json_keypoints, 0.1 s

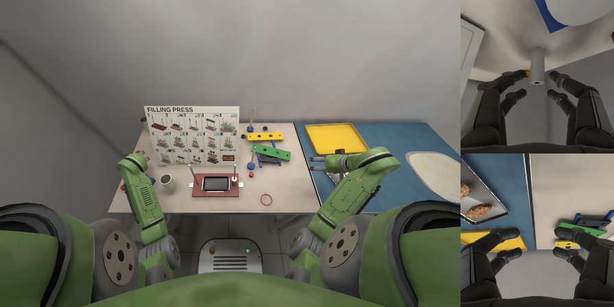R 440 -400 969, 50 0 -87, 0 100 0, 50, tips 18 -33 132, 18 33 132, -18 33 132, -18 -33 132. L 499 465 904, 52 50 -70, -69 72 0, 37, tips 18 27 146, 18 -26 147, -18 -27 146, -18 26 146. Base. Camera 103 -1 1550, 56 0 -83, -1 -100 0
{"right": {"points": [380.3, -400.1, 1072.8, 440.0, -435.2, 968.8, 440.1, -365.2, 968.8], "thumb": [18.3, -32.8, 132.2], "index": [18.4, 33.2, 131.8], "middle": [-18.4, 33.0, 131.7], "ring": [-18.4, -33.1, 131.7]}, "left": {"points": [436.5, 405.3, 986.9, 479.0, 485.6, 903.5, 518.6, 444.2, 903.5], "thumb": [18.3, 26.9, 146.2], "index": [18.4, -26.3, 146.6], "middle": [-18.4, -26.6, 146.3], "ring": [-18.4, 26.2, 146.5]}, "base": [0.0, 0.0, 0.000]}

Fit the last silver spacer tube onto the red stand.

{"right": {"points": [380.2, -399.9, 1072.9, 440.0, -435.2, 968.9, 440.1, -364.9, 968.9], "thumb": [18.3, -33.1, 131.9], "index": [18.4, 33.5, 131.8], "middle": [-18.4, 32.9, 131.4], "ring": [-18.4, -33.0, 131.4]}, "left": {"points": [437.6, 405.5, 986.9, 481.5, 484.9, 904.0, 518.2, 446.5, 903.7], "thumb": [18.3, 25.0, 145.7], "index": [18.4, -22.5, 145.7], "middle": [-18.4, -23.4, 145.3], "ring": [-18.4, 22.6, 145.5]}, "base": [-0.1, -0.1, 0.000]}
